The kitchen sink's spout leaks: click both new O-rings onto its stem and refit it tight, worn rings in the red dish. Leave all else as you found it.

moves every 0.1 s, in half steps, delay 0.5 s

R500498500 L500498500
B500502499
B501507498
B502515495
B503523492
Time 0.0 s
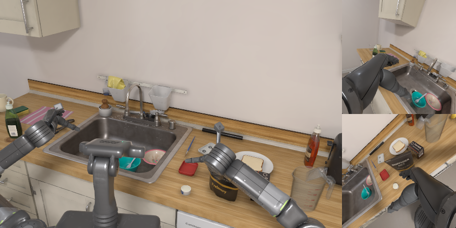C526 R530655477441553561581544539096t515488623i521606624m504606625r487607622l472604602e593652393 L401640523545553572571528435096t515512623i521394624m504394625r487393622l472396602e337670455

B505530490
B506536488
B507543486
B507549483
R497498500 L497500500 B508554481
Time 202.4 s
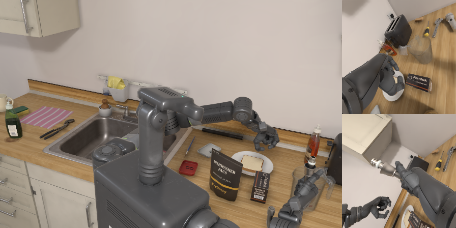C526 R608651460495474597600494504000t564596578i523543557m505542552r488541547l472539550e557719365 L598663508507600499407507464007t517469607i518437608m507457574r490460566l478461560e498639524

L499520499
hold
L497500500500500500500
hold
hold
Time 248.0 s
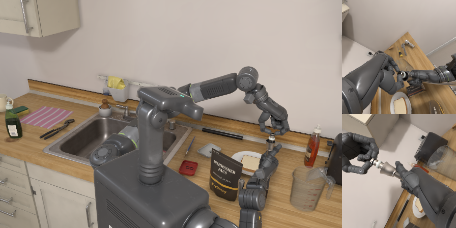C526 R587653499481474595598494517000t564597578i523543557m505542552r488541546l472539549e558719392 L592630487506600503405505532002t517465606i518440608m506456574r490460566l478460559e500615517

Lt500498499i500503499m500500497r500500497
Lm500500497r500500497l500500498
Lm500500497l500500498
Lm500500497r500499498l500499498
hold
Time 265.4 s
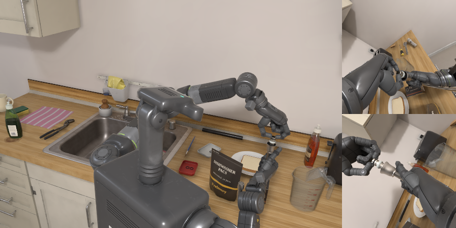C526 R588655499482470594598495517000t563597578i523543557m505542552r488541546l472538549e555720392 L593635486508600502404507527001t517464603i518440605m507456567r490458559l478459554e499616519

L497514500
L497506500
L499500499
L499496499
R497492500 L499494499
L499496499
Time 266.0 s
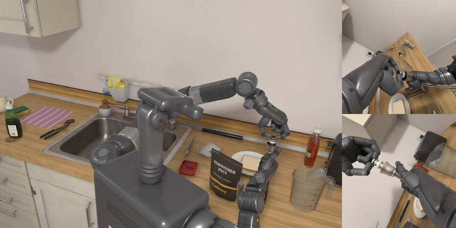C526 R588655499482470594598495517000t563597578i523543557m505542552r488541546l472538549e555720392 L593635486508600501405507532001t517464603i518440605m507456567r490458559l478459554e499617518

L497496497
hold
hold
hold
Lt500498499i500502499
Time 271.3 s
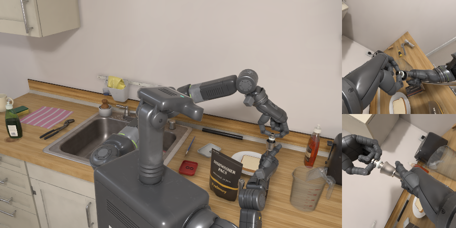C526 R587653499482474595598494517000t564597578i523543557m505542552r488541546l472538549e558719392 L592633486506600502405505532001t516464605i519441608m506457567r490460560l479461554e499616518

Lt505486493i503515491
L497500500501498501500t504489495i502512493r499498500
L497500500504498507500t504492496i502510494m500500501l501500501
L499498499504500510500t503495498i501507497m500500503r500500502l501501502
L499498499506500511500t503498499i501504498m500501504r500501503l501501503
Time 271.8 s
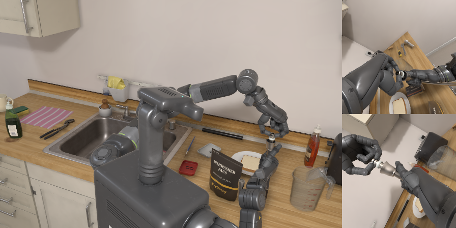C526 R587653499481474595598494518000t564597578i523543557m505542552r488541546l472538549e559719392 L592633486506600502405505532001t516465605i518441608m506456563r490459557l478459552e499616518

L499500499506500509500
Lm500500503r500501503l500501502
Lm500500503l500501502
Li501506497m500500502
Lt501496498i501507497
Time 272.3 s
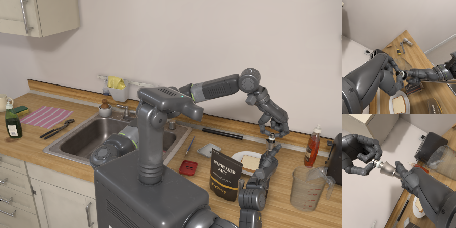C526 R587653499481474595598494517000t564597578i523543557m505542552r488541546l472538549e558719392 L592633487502600503405500532003t517466606i518441608m506456564r490458557l479459552e501614516

L497498497500500503500t501495498
L497498497501500507500
L497500497504500510500t501494497i501508496m500500499r500499499l501499499
L497500497504500510500
L497498497503500509500t501492497i502509496m500500499
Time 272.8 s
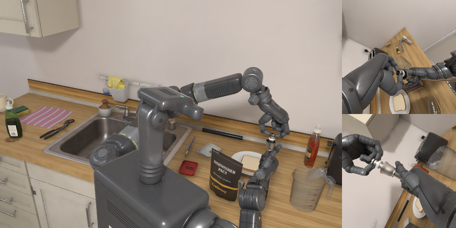C526 R587653499482474595598493517000t564597578i523543557m505542552r488541546l472538549e558719392 L592633487498600506405496532004t519467606i518440608m506456569r490459561l478461556e502613514

Li502510496m500500499r500500499l500500499
Lt501491496i502510495
Li502511495m500500499r500500499
Lt501490495i502511494
L497498497501500501500
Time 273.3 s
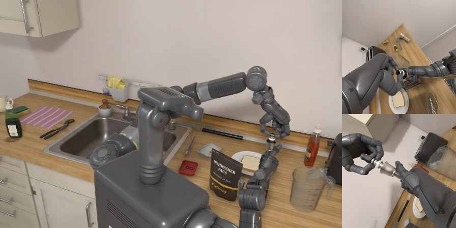C526 R588653498482474595598493517000t564597578i523543557m505542552r488541546l472538549e558719392 L592633487491599507406489532003t519467606i518440607m506456568r490458561l479460555e505612511

L497498497504500507500t501488495i501512494m500499499r500500499l500499499
L499498499504500510500
L499498499504500510500t501487494i502513493m500500499r500499499
L497498497503500509500t502486493m500500499r500499499
L496498499m500500498r500499498l500500499
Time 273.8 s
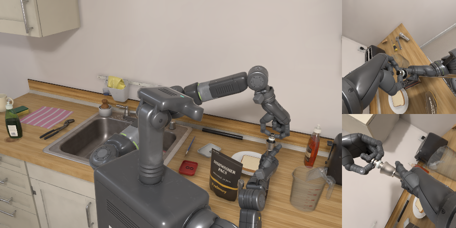C526 R587653498482474595598493517000t564596578i523543557m505542552r488541546l472538549e558719392 L592633487489599508406487532003t519467606i519441607m506456567r490459560l479460554e506611510

L496498499501500501500t502485492i503514493m500499498l500500498
Lt502484491i503514492
Li503515492
L496498499499500496500t502483490
L496498499496500487500i503516491
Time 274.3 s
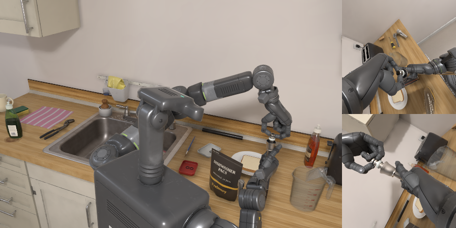C526 R588653498482474595598493517000t564596578i523543557m505542552r488541546l472538549e558719392 L592633487482598510407479531003t518467607i518441607m506456566r490458558l478459553e509610506

L494498500493500479500
L494498500492500477500t502482489m500500499r499500499l500499500
L494498500492502477500
L496498499492502477500
L497498497493500482500t502484492i503517490
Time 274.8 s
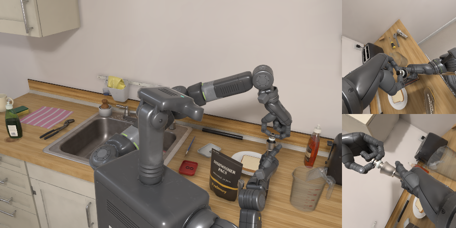C526 R588653498482474595598493517000t564597578i523543557m505542552r488541546l472538549e558719392 L592633487483598510407481531004t518467606i519441607m506455564r490457557l478459551e509610506

L497498497496500490500
Le493496504
hold
L497498497
hold
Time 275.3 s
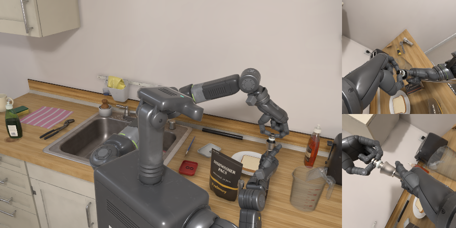C526 R587653498482474595598493517000t564596578i523543557m505542552r488541546l472538549e558719392 L592633487503600503405502532002t518465604i519441608m506455563r489457556l478458551e501615516

hold
L497496500
L499494501
L499492501
L499492501t502486492i503515490r500499499
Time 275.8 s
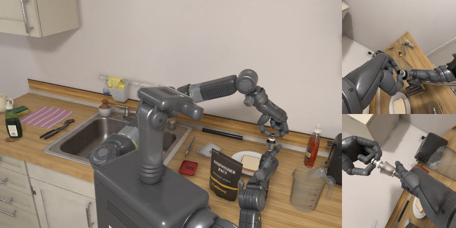C526 R587653498482473595598493517000t564597578i523543557m505542551r488541546l472538549e558719392 L592633487506600502405505532002t518465605i518442607m506455563r489457556l478458551e499615518

Lt502489494i503512492m500500499l501500499
Lt502487493i503514491
Lt502485492i503516490
Lt502484491i504516489
Lt502482490i504518488
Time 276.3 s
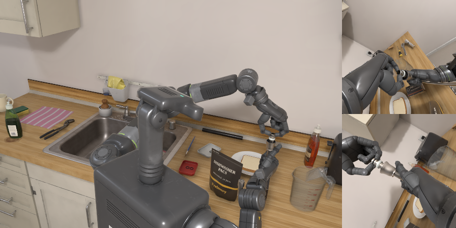C526 R587653499482474595598493517000t564597578i523543557m505542552r488541546l472538549e558719392 L593632487506600502405505532002t518465605i518442608m506455563r489457556l478458551e499615518

L499492499
L497490500
L497488500
hold
hold
hold
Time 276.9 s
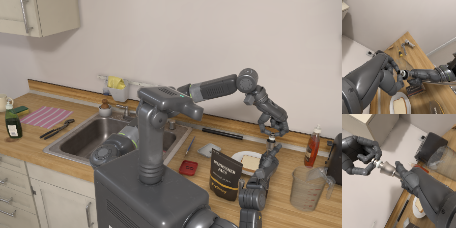C526 R587653499482474595598493517000t564597578i523543557m505542552r488541546l472538549e559719392 L593632487506600502405505532002t518465606i518442608m506455562r490457556l478458550e499615518

L497490500
L497488500
L497486500
L496486499
hold
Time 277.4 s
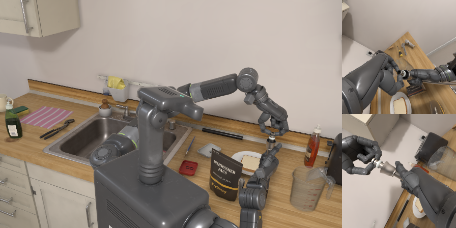C526 R587652499481475595598493518000t564597578i523543557m505542552r488541546l472538549e559718392 L593632488506600502405505532001t518465606i518443608m506455562r490457556l478458550e500615517

hold
hold
L499496499
L499500499
L499504499
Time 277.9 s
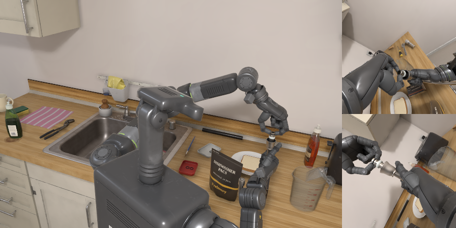C526 R587652499481475595598493518000t564597578i523543557m505542552r488541546l472538549e560718392 L593631488506600502405505532001t518465607i518443609m506455562r490457556l478458550e499615517

L496506499
L496504499
hold
hold
Lt502486492i504515489
Lt501491496i502511493
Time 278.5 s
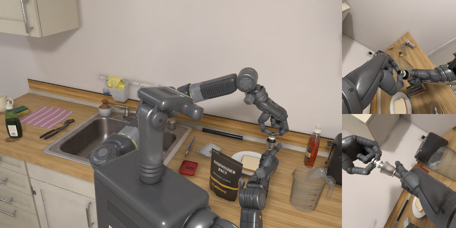C526 R587653499481475595598493518000t564597578i523543557m505542552r488541546l472538549e559718392 L593632488506600502405505532001t518465606i518443609m506455562r490457556l478458550e499615518

Lt500495498i501506497
Lt500499500i500501500
Lt500501500i500499500
Lt500501500i500499500
Lt500502499i500499499
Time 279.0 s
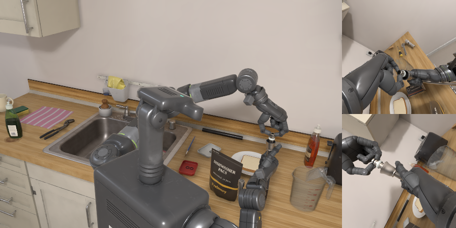C526 R587653499482474595598494517000t564597578i523543557m505542552r488541546l472538549e558719392 L593632488506600502405505532001t518465606i518443608m506455562r490457556l478458550e499616518

Lt500503500i500498499
Lt500507501i499493499m500501504r500502504l501502502
Lt500505500i499493499m500502507l501502505
Lt500501500i500496500m500501508r500502507l500501504
Li500501500m500500506r500500504l499499504
